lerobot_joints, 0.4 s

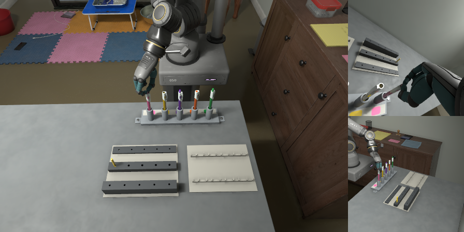R joints -47 -32 -51 142 -77 46 84, 386 -121 141, 8 -7 -99, 77 -63 10, 0, tips 15 31 91, 16 44 92, 5 37 54. Torso joints 527. Base. Camera 839 -30 602, -62 -1 -79, 0 100 -2
{"j1.pos": -46.5, "j2.pos": -32.2, "j3.pos": -50.9, "j4.pos": 141.5, "j5.pos": -77.1, "j6.pos": 46.0, "j7.pos": 83.5, "grip.pos": 0, "thumb_x.pos": 14.7, "thumb_y.pos": 30.9, "thumb_z.pos": 90.6, "index_x.pos": 16.1, "index_y.pos": 44.2, "index_z.pos": 92.2, "middle_x.pos": 5.4, "middle_y.pos": 36.9, "middle_z.pos": 54.5, "t1.pos": 526.8, "forward.pos": 0.0, "left.pos": 0.0, "turn_left.pos": 0.0}

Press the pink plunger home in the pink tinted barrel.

{"j1.pos": -46.6, "j2.pos": -31.2, "j3.pos": -51.5, "j4.pos": 142.0, "j5.pos": -77.9, "j6.pos": 44.8, "j7.pos": 84.8, "grip.pos": 0, "thumb_x.pos": 16.6, "thumb_y.pos": 46.4, "thumb_z.pos": 81.5, "index_x.pos": 18.9, "index_y.pos": 29.6, "index_z.pos": 81.6, "middle_x.pos": 5.4, "middle_y.pos": 37.8, "middle_z.pos": 52.8, "t1.pos": 526.6, "forward.pos": 0.1, "left.pos": 0.0, "turn_left.pos": 0.0}
